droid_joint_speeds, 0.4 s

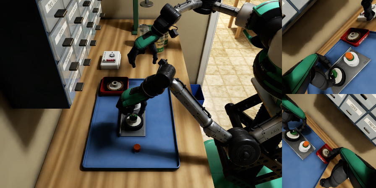R joints 103 40 -83 99 68 -74 49, 582 -88 135, 1 0 -100, 98 22 1, 75, tips 15 2 124, 24 91 125, 6 92 125, -10 40 66, -21 39 60. L joints 56 16 -21 92 26 -94 12, 622 143 81, 1 0 -100, -98 21 -1, 37, tips 15 -21 125, 23 -73 125, 6 -73 125, -10 -41 66, -21 -39 59. Torso joints 230. Base. Camera 588 699 681, 1 -73 -68, -100 0 -1

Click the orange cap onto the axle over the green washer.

[0.00, 0.00, 0.00, 0.00, 0.00, 0.00, 0.00, 0.22, 0.000, 0.000, 0.000, 0.000, 0.000, 0.000, 0.000, 0.000, 0.000, 0.000, 0.000, 0.000, 0.000, 0.000, 0.000, -0.07, 0.24, 0.24, 0.12, 0.20, -0.09, -0.19, 0.61, 0.000, 0.000, 0.000, 0.000, 0.000, 0.000, 0.000, 0.000, 0.000, 0.000, 0.000, 0.000, 0.000, 0.000, 0.000, 0.000, 0.000, 0.000, 0.000]
